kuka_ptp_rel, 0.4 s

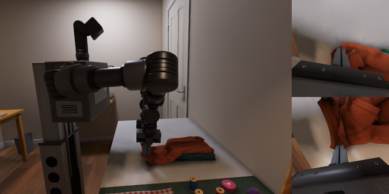R joints 98 21 -120 125 -56 -4 -87, 376 -133 60, -10 10 -99, 99 11 -9, 2. L joints 91 3 -108 115 -65 -5 116, 364 4 59, -8 -13 -99, 99 10 -9, 2. Torso joints 731. Base. Camera 403 -848 468, -3 98 -18, 100 3 -2

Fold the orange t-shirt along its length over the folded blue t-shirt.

R: PTP_REL {A1 0.96, A2 -0.88, A3 0.83, A4 -8.46, A5 -0.79, A6 9.57, A7 -5.92}
R: GRIP(2.5)
L: PTP_REL {A1 0.73, A2 2.65, A3 0.95, A4 -6.45, A5 0.63, A6 7.68, A7 -8.20}
L: GRIP(1.8)
